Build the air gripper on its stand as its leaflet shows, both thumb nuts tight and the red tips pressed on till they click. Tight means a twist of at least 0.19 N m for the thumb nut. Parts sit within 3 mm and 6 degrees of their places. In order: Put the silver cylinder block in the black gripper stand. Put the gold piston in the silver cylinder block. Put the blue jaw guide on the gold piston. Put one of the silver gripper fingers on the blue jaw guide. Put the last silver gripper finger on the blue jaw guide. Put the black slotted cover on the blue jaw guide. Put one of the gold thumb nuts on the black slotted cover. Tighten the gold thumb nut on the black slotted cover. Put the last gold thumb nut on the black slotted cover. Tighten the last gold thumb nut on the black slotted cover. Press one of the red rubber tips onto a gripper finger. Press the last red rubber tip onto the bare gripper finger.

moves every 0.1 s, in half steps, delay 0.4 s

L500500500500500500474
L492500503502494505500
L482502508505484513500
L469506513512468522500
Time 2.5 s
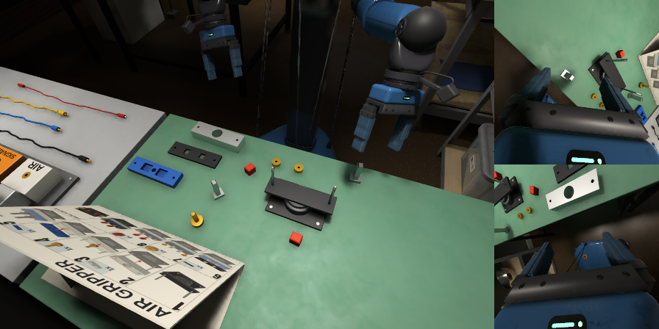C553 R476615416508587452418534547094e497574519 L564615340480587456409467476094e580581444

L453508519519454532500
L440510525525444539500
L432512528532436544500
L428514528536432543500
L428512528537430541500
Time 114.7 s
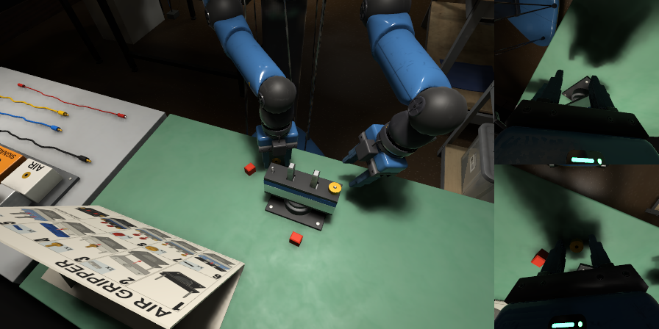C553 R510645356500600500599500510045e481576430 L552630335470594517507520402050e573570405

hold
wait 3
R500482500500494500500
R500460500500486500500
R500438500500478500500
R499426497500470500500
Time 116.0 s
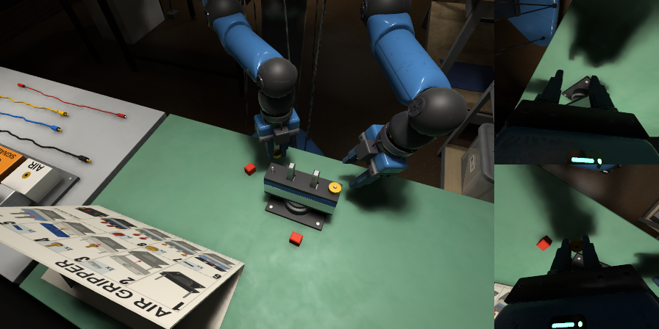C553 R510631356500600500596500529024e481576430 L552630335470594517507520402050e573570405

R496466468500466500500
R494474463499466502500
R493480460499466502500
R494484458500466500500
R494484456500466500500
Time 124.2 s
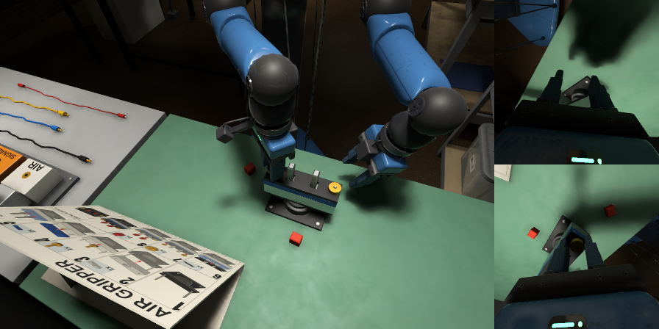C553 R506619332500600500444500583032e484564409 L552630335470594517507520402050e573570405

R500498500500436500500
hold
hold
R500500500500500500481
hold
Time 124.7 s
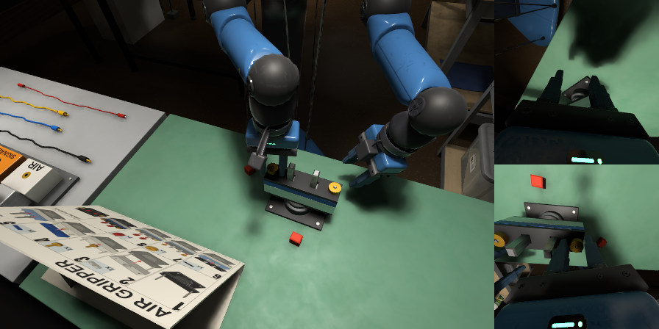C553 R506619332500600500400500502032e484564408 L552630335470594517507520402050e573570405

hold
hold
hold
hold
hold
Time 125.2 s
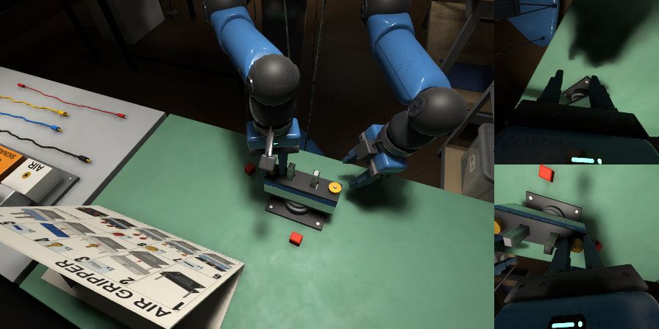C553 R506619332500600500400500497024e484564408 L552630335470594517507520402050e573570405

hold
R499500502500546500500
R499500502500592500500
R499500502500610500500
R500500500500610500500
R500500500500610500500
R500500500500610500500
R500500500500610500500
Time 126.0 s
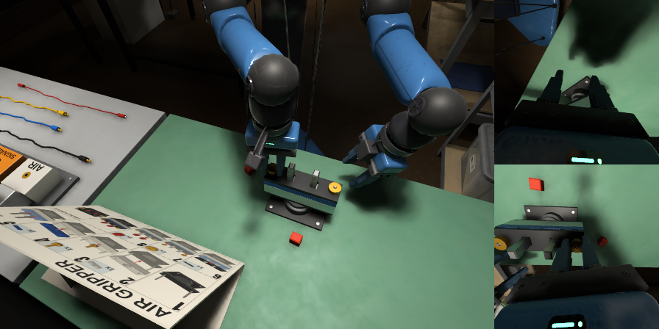C553 R506619332500600500409500540023e484564408 L552630335470594517507520402050e573570405

R502500501500610500500
R502500501500610500500
R500500500500610500500
R500500500500610500500
R500500500500610500500
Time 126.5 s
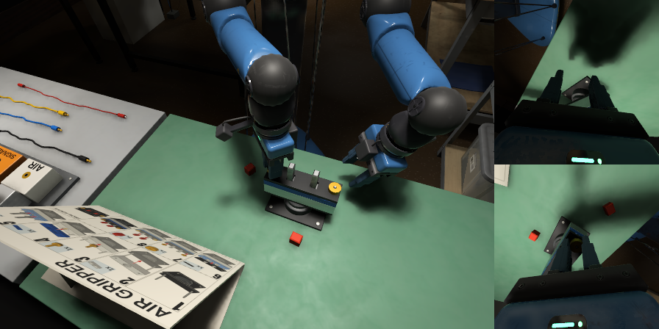C553 R506619332500600500489500599023e484564408 L552630335470594517507520402050e573570405

R501500498500610500500
R501500498500610500500
R501500498500608500500
R501500498500610500500
R501500498500610500500
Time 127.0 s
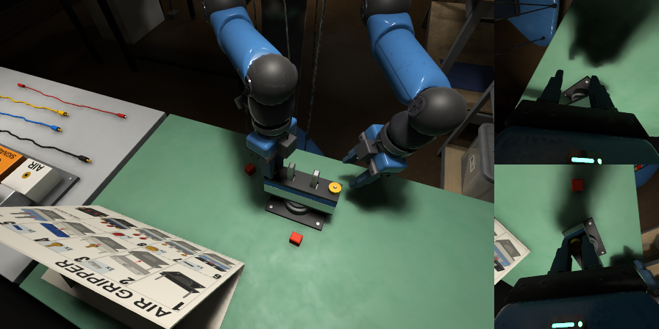C553 R506619332500600500580500559023e484564409 L552630335470594517507520402050e573570405

R501500498500610500500
R498500499500610500500
R498500499500610500500
R498500499500610500500
R498500499500610500500
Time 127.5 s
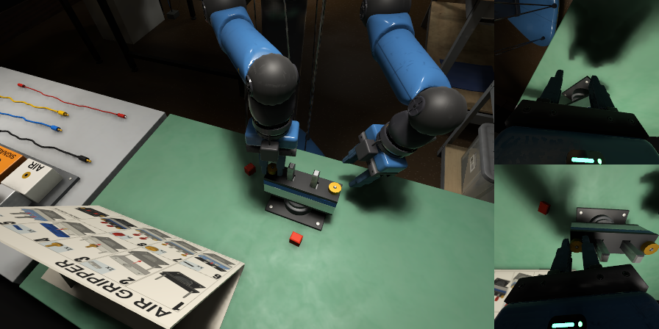C553 R506619332500600500587500451023e484564409 L552630335470594517507520402050e573570405

R498500499502610501500
R498500499502610501500
R498500499500610500500
R498500499500610500500
R500500500500610500500
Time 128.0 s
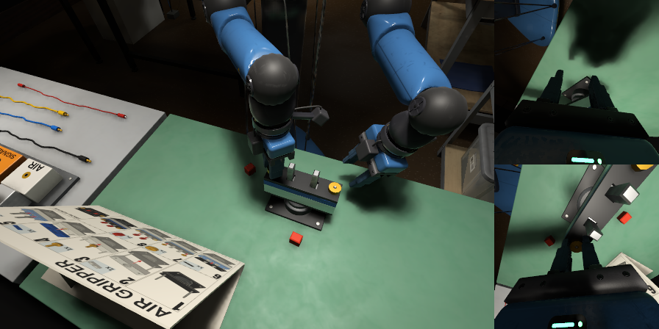C553 R506619332500600500513500401023e484564409 L552630335470594517507520402050e573570405

R500500500500602500514
R499500502500562500509
R499500502500522500500
hold
R500500500500492500500
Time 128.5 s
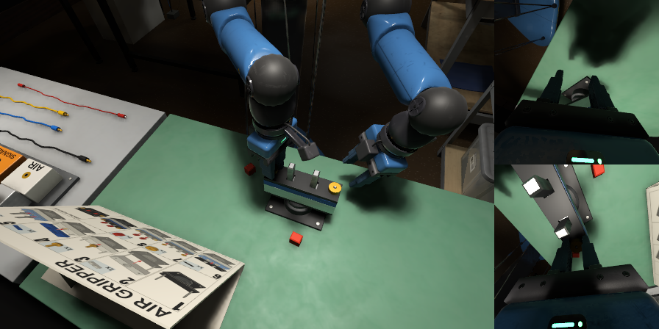C553 R506619332500600500421500439023e484564408 L552630335470594517507520402050e573570405

R500500500500452500500
R500498500500412500500
R500498500500394500500
R500500500500392500500
R500500500500390500500
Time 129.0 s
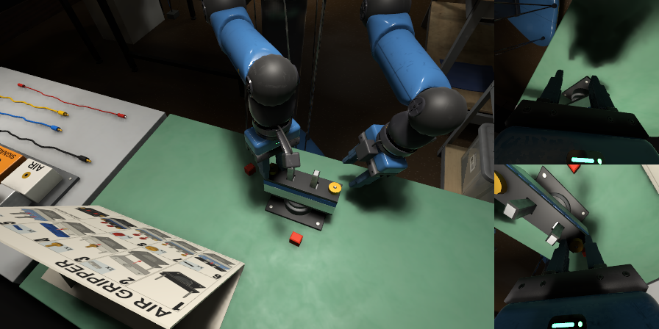C553 R506619332500600500419500441032e484564409 L552630335470594517507520402050e573570405

R500500500500390500500
R500498500500390500500
R499498502500390500500
R499500502500390500500
R500500500500390500500
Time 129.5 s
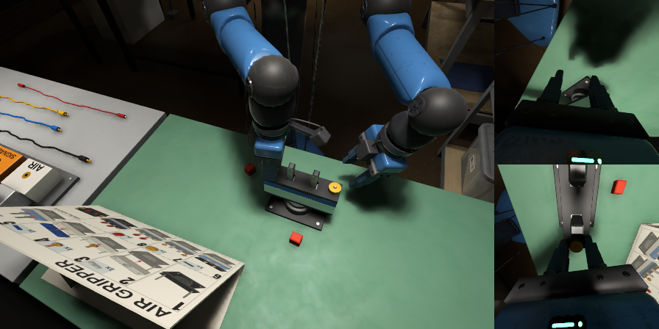C553 R506619332500600500498500400032e484564408 L552630335470594517507520402050e573570405

R500500500500390500500
R500500500500390500500
R500500500500392500500
R500498500500392500500
R499498502500390500500
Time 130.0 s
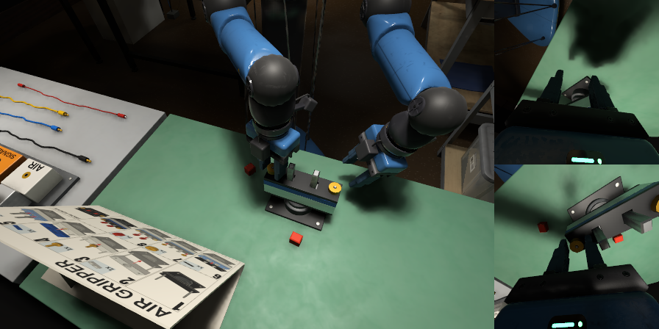C553 R506619332500600500585500448032e484564409 L552630335470594517507520402050e573570405

R499500502500390500500
R500500500500390500500
R500500500500390500500
R502498501500390500500
R502500501500390500500
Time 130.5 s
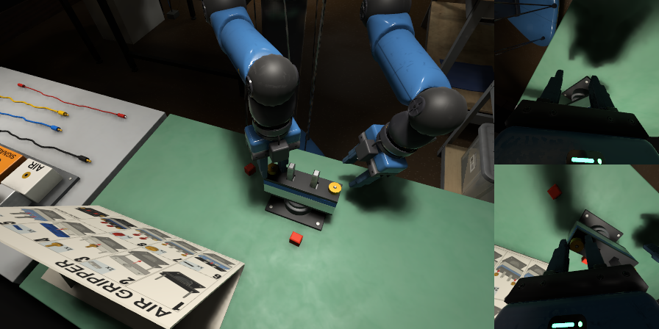C553 R506619332500600500583500556032e484564409 L552630335470594517507520402050e573570405

R500500500500390500500
R499498502500390500500
R499498502500392500500
R500500500500392500500
R500500500498390499500
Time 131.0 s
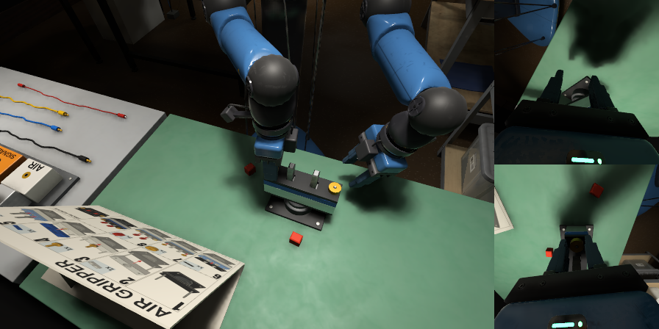C553 R506619332500600500504500600032e484564408 L552630335470594517507520402050e573570405

R500498500498390499500
R500500500500390500500
R500500500500398500500
R500500500500436500500
hold
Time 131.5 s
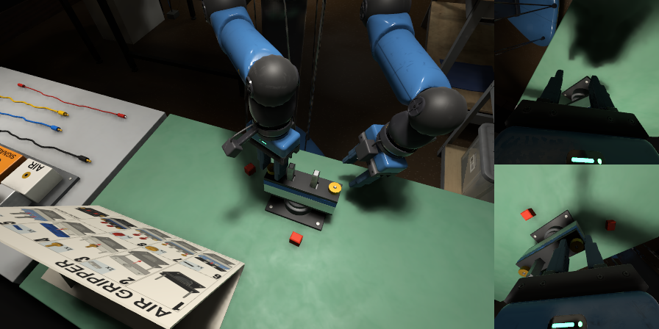C553 R506619332500600500411500545032e484564409 L552630335470594517507520402050e573570405

hold
R499498502500500500481
hold
hold
hold
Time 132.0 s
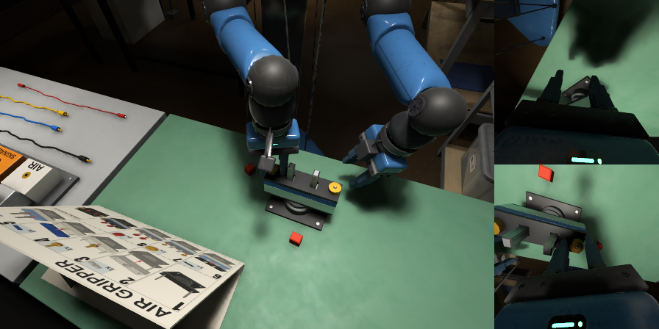C553 R506619332500600500400500498032e484564408 L552630335470594517507520402050e573570405

R500500500
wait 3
R500500500500546500500
R500500500500592500500
R500500500500608500500
R500500500500610500500
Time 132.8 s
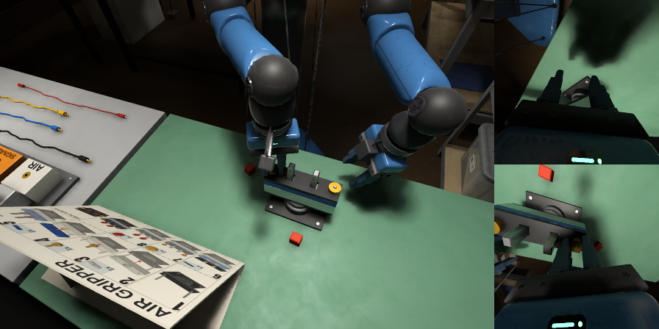C553 R506619332500600500400500497023e484564408 L552630335470594517507520402050e573570405

R500500500500610500500
R500500500500610500500
R500500500500610500500
R500500500500610500500
R500500500500610500500
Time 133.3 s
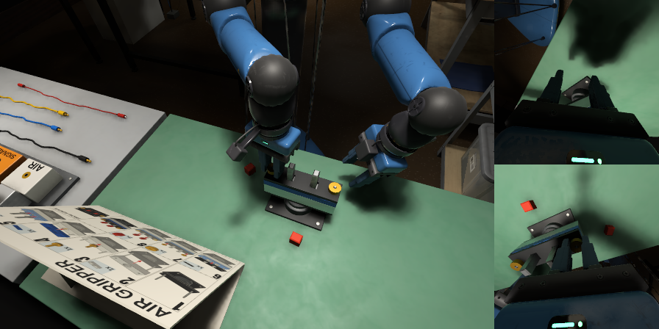C553 R506619332500600500433500574022e484564408 L552630335470594517507520402050e573570405

R500500500500610500500
R500500500500610500500
R500500500500610500500
R500500500500610500500
R500500500500610500500
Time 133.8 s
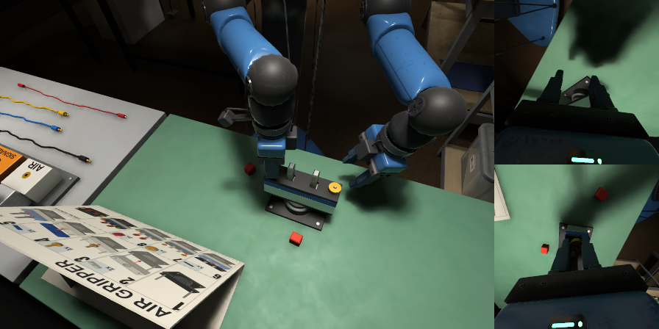C553 R506619332500600500540500592022e484564409 L552630335470594517507520402050e573570405

R500500500500610500500
R500500500500608500500
R500500500500610500500
R500500500500610500500
R500500500500610500500
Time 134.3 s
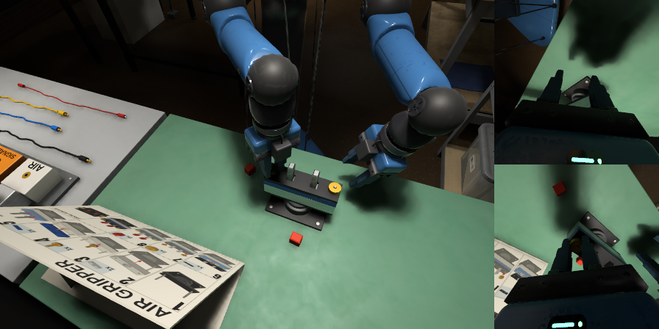C553 R506619332500600500598500522022e484564409 L552630335470594517507520402050e573570405

R500500500500610500500
R500500500500610500500
R500500500500610500500
R500500500500610500500
R500500500500608500500
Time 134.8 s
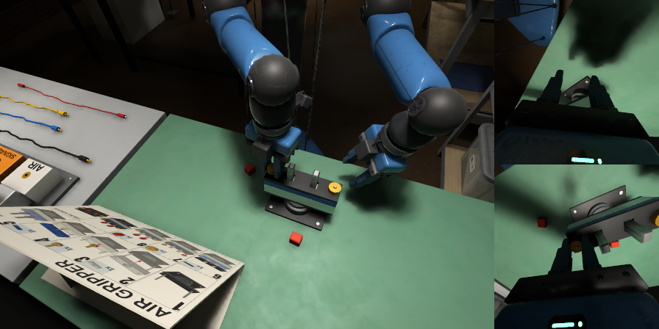C553 R506619332500600500568500427022e484564409 L552630335470594517507520402050e573570405

R500500500500610500500
R500500500500610500500
R500500500500610500500
R500500500500602500515
R500500500500564500510
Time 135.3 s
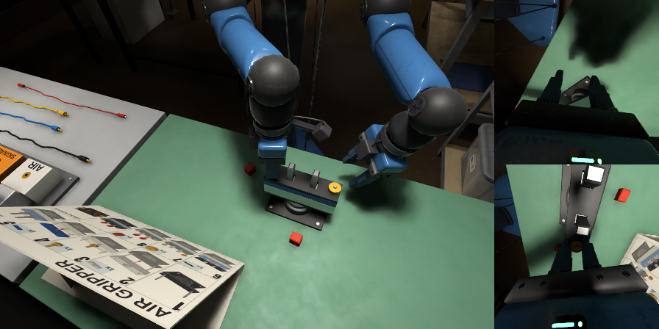C553 R506619332500600500472500404022e484564408 L552630335470594517507520402050e573570405

hold
hold
R500500500500492500500
R500500500500454500500
R500500500500414500500
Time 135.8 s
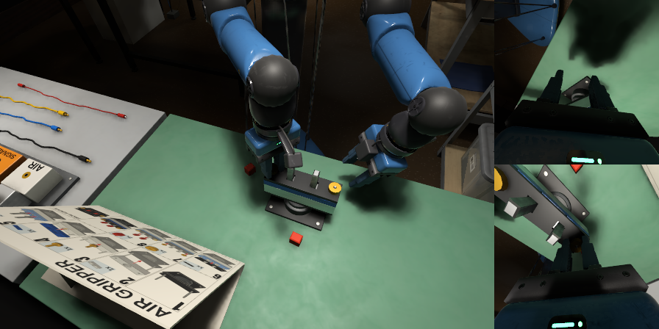C553 R506619332500600500411500454029e484564408 L552630335470594517507520402050e573570405

R499498502500394500500
R499498502500392500500
R500500500500390500500
R500500500500390500500
R500500500500392500500
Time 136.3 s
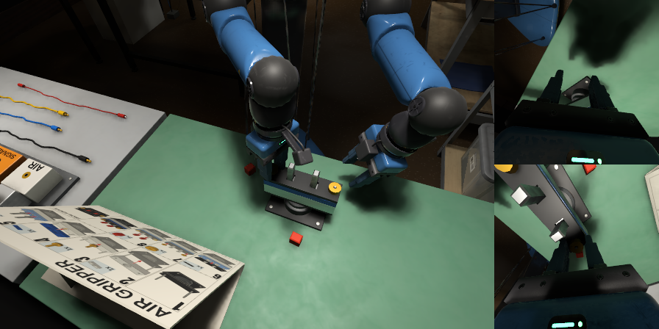C553 R506619332500600500439500421032e484564408 L552630335470594517507520402050e573570405

R500500500501392498500
R499500502501392498500
R499498502500392500500
R500500500500390500500
R500500500500390500500
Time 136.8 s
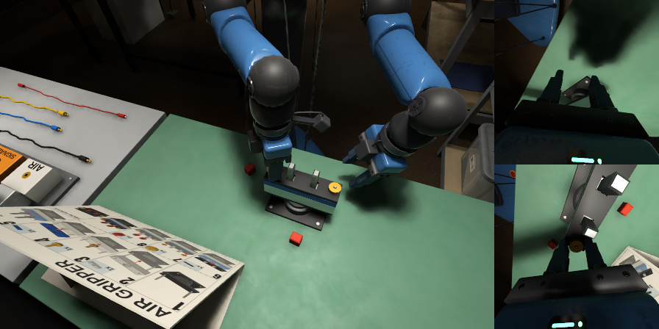C553 R506619332500600500537500407032e484564408 L552630335470594517507520402050e573570405

R500498500500392500500
R500498500500392500500
R500500500500390500500
R499500502500390500500
R499500502500392500500
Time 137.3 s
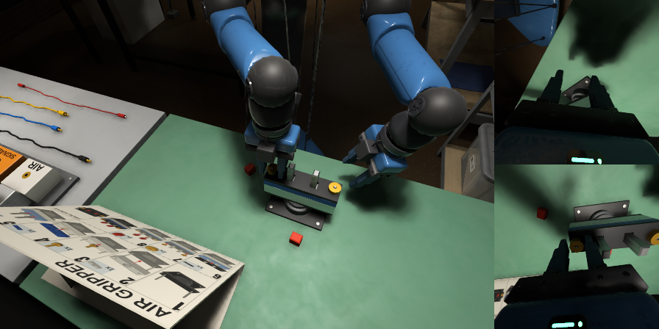C553 R506619332500600500599500484032e484564408 L552630335470594517507520402050e573570405

R502500501500392500500
R502498501500392500500
R500498500500392500500
R500500500500390500500
R500500500500390500500
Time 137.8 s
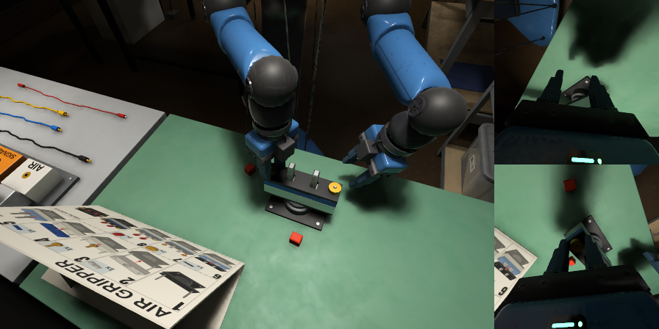C553 R506619332500600500556500583032e484564408 L552630335470594517507520402050e573570405

R500498500498392499500
R500498500498392499500
R499500502500392500500
R499500502500390500500
R500500500500390500500
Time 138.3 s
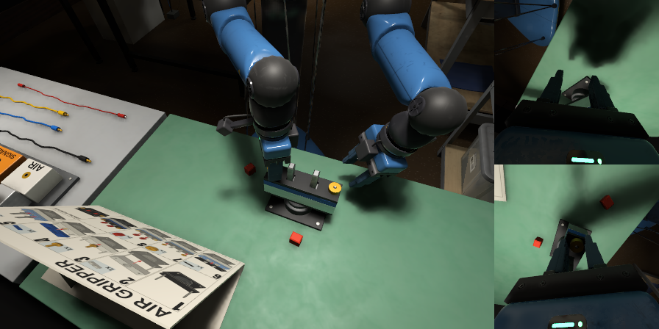C553 R506619332500600500466500594032e484564408 L552630335470594517507520402050e573570405

R500500500500400500500
R500498500500438500500
R500498500500478500500
hold
R500500500500500500481
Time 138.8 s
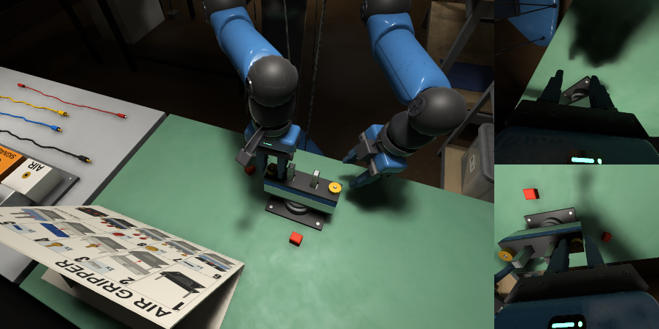C553 R506619332500600500401500512032e484564408 L552630335470594517507520402050e573570405

hold
hold
hold
hold
hold
R499500502500508500500
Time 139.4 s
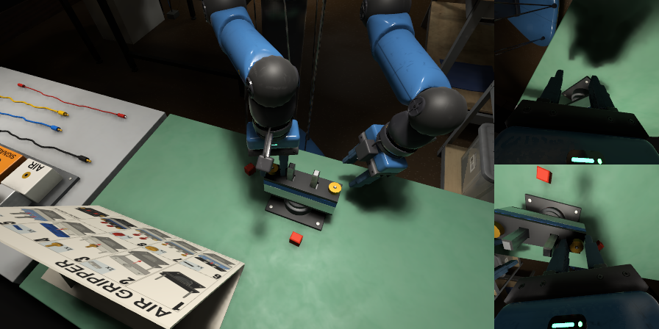C553 R506619332500600500400500502032e484564408 L552630335470594517507520402050e573570405

R499500502500544500500
R499500502500582500500
R499500502500598500500
R499500502500602500500
R502500501500602500500
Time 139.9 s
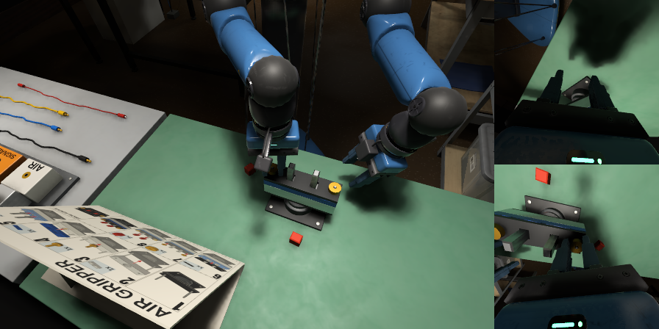C553 R506619332500600500401500516024e484564408 L552630335470594517507520402050e573570405

R502500501500602500500
R502500501500604500500
R502500501500604500500
R502500501500602500500
R502500501500602500500
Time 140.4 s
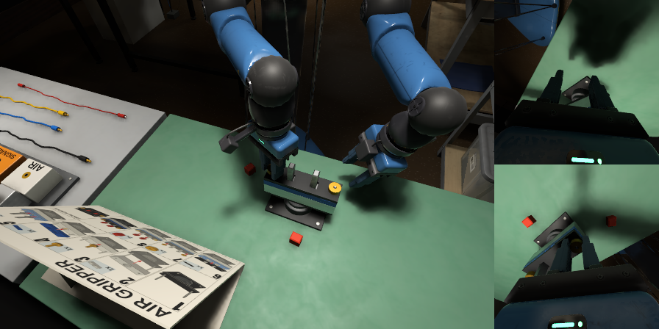C553 R506619332500600500456500590024e484564409 L552630335470594517507520402050e573570405

R500500500500602500500
R500500500500602500500
R501500498500604500500
R501500498500604500500
R501500498500602500500
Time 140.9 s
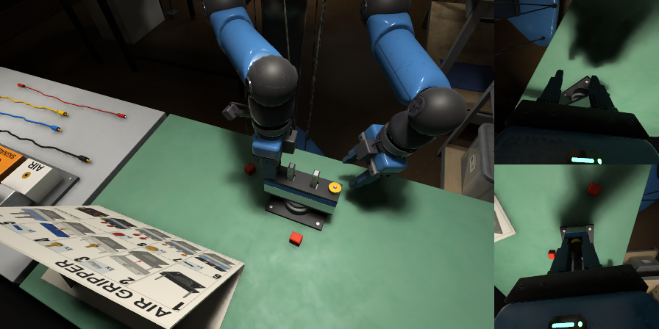C553 R506619332500600500550500587024e484564409 L552630335470594517507520402050e573570405

R501500498500596500500
R501500498500560500500
hold
hold
R501500498500500500500
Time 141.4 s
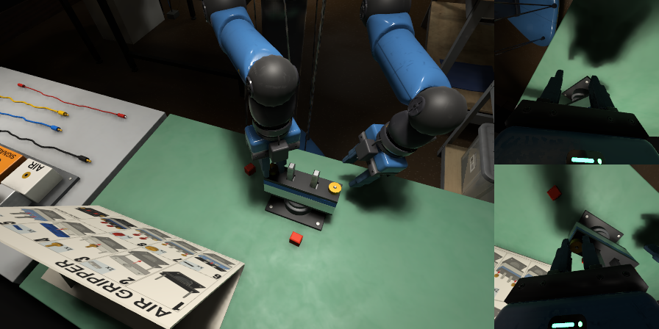C553 R506619332500600500600500509024e484564409 L552630335470594517507520402050e573570405

hold
hold
R501500498500524500500
R501500498500552500500
R499500497500562500500
R499500497500562500500
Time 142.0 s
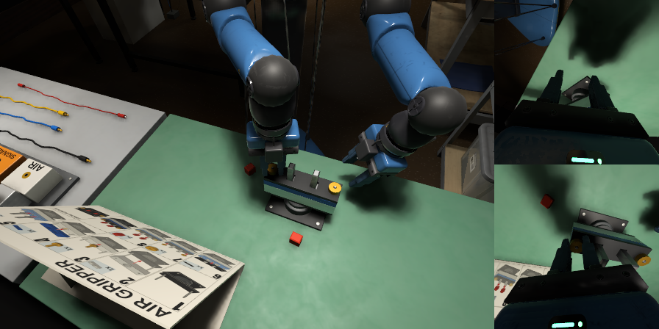C553 R506619332500600500600500500024e484564409 L552630335470594517507520402050e573570405

R499500497500562500500
R499500497500562500500
R499500497500562500500
R500500500500562500500
R502500501500562500500
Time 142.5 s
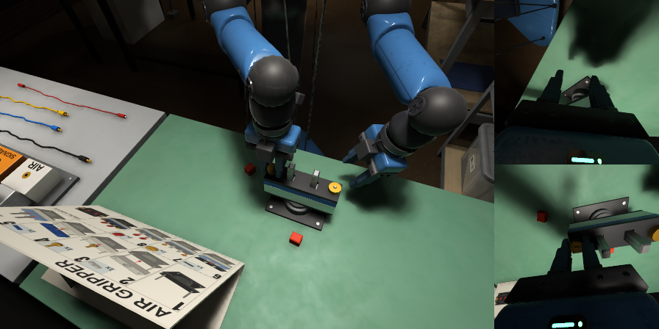C553 R506619332500600500585500448024e484564408 L552630335470594517507520402050e573570405

R502500501500562500500
R502500501500564500500
R502500501500564500500
R502500501500564500500
R500500500500564500500
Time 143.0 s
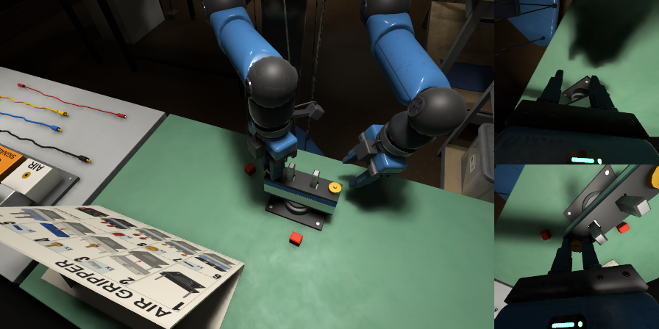C553 R506619332500600500542500409022e484564408 L552630335470594517507520402050e573570405

R500500500500566500500
R500500500499564502500
R500500500499548502500
R500500500500530500500
R500500500500524500500
